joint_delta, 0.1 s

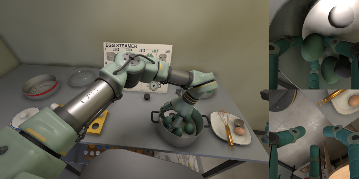R joints 134 70 -121 127 -108 111 -97, 351 -348 217, 0 0 -100, 41 -91 0, 36, tips 0 -26 146, 22 13 147, -22 13 147. L joints 92 -12 -108 69 -115 116 -11, 442 -68 60, -15 33 -93, 61 -71 -35, 42, tips 0 28 147, 25 -15 147, -26 -15 146. Torso joints 377. Base. Head 14 44. Camera 105 16 566, 69 17 -70, 24 -97 0

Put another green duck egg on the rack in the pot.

R500500500500500500500499t500500500i500500499m501499499 L500501500502500499501504t500502500i502499500m499499500 B500500500
